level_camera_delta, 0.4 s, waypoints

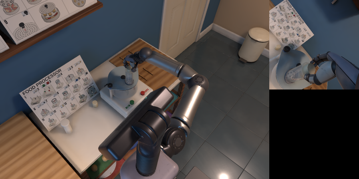R -27 935 867, -4 100 5, -72 -7 69, 30, tips 13 17 105, 21 60 106, 5 59 105, -8 36 47. Base. Camera 1257, 0 80 61, 100 0 0

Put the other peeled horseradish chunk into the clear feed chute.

R498493498500500500522t500490500i500511500m500512500r500499505 B500500500
